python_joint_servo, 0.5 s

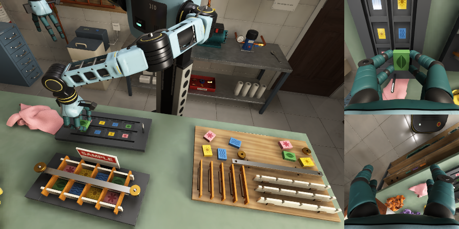R joints 129 84 -113 118 -80 101 125, 384 -363 1095, 0 0 -100, 0 100 0, 112, tips 19 -66 131, 19 66 131, -19 66 131, -19 -66 131. L joints 91 7 -110 58 -77 74 79, 557 36 922, -2 1 -100, 86 50 -1, 29, tips 19 22 131, 19 -23 131, -19 -23 131, -19 22 131. Torso joints 739. Base. Camera 715 554 1500, -56 -36 -75, -61 79 7
right.servo_j([2.243, 1.466, -1.978, 2.067, -1.388, 1.769, 2.177])
right.gripper.move(0.112)
right.move_thumb(0.019, -0.066, 0.131)
right.move_index(0.019, 0.066, 0.131)
right.move_middle(-0.019, 0.066, 0.131)
right.move_ring(-0.019, -0.066, 0.131)
left.servo_j([1.592, 0.115, -1.926, 1.010, -1.348, 1.298, 1.383])
left.gripper.move(0.029)
left.move_thumb(0.019, 0.022, 0.131)
left.move_index(0.019, -0.023, 0.131)
left.move_middle(-0.019, -0.023, 0.131)
left.move_ring(-0.019, 0.022, 0.131)
torso.move(0.739)
base.move(0.000, 0.000, 0.000)

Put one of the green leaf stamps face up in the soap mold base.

right.servo_j([2.242, 1.466, -1.978, 2.066, -1.387, 1.768, 2.175])
left.servo_j([1.559, 0.083, -1.936, 0.962, -1.362, 1.267, 1.389])
left.gripper.move(0.014)
left.move_thumb(0.019, 0.011, 0.128)
left.move_index(0.019, -0.006, 0.126)
left.move_middle(-0.019, -0.006, 0.126)
left.move_ring(-0.019, 0.006, 0.125)
